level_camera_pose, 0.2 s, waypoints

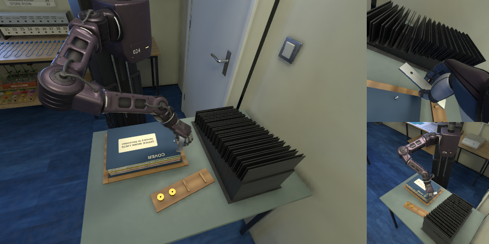R 27 539 452, -1 100 0, 99 1 -11, 17, tips 13 25 104, 18 55 105, 3 54 105, -11 53 102, -23 51 92. Base. Camera 660, 4 70 72, 100 -6 0
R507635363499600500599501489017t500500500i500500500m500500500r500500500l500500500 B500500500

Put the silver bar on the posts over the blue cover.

R504635368499600500600501508002t501520493i500488496m500494498r501497499l500499500
